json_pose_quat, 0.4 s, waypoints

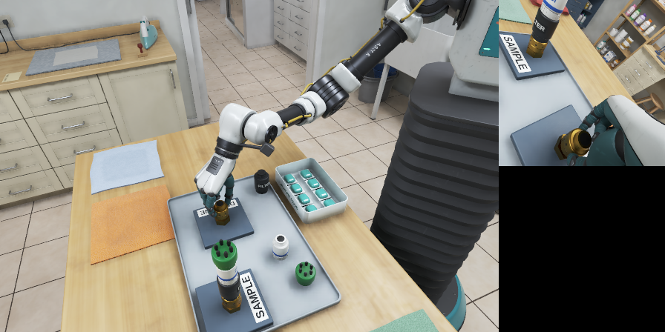R 547 -488 72, 0 0 -100, 99 -16 0, 19, tips 15 23 124, 15 71 125, 7 44 69, -10 40 61, -21 40 55. Base. Camera 970 -123 656, -65 -42 -64, -51 86 -5
{"arm": {"position": [0.547, -0.488, 0.072], "rotation": [0.000, 0.762, 0.647, 0.001], "gripper": 0.019, "thumb": [0.015, 0.023, 0.124], "index": [0.015, 0.071, 0.125], "middle": [0.007, 0.044, 0.069], "ring": [-0.010, 0.040, 0.061], "little": [-0.021, 0.040, 0.055]}, "base": [0.000, 0.000, 0.000]}

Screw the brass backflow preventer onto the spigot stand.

{"arm": {"position": [0.548, -0.488, 0.072], "rotation": [-0.003, 0.969, 0.247, -0.001], "gripper": 0.004, "thumb": [0.017, 0.040, 0.120], "index": [0.017, 0.052, 0.121], "middle": [0.007, 0.044, 0.064], "ring": [-0.010, 0.041, 0.058], "little": [-0.021, 0.040, 0.052]}}
